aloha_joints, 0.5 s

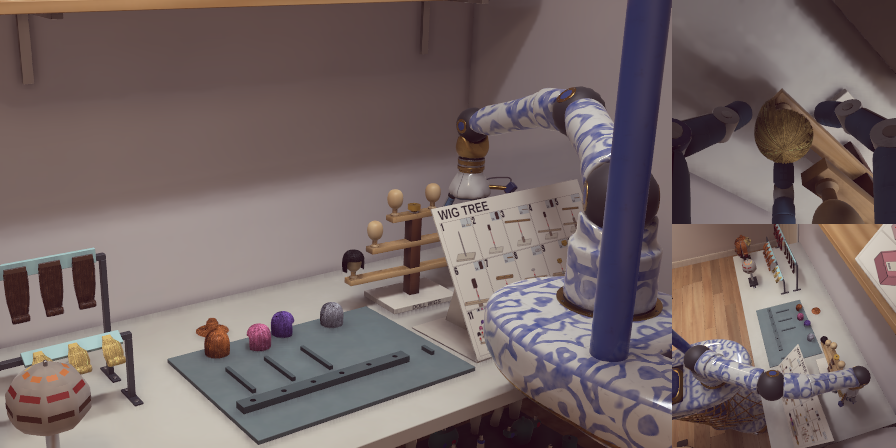R joints 43 75 52 53 -53 72 -102, 632 -244 126, -1 0 -100, -18 98 0, 55, tips 0 -36 147, 30 17 147, -30 17 147. Torso joints 588. Base. Camera -735 1090 747, 78 -55 -30, -58 -82 1
[0.757, 1.302, 0.916, 0.923, -0.932, 1.264, -1.786, 0.38, 0.000, -0.036, 0.147, 0.030, 0.017, 0.147, -0.030, 0.017, 0.147, 0.588, 0.000, 0.000, 0.000]

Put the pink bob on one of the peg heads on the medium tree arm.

[0.756, 1.250, 0.927, 0.918, -0.903, 1.312, -1.781, 0.40, 0.000, -0.037, 0.147, 0.031, 0.018, 0.146, -0.031, 0.018, 0.146, 0.588, 0.000, 0.000, 0.000]
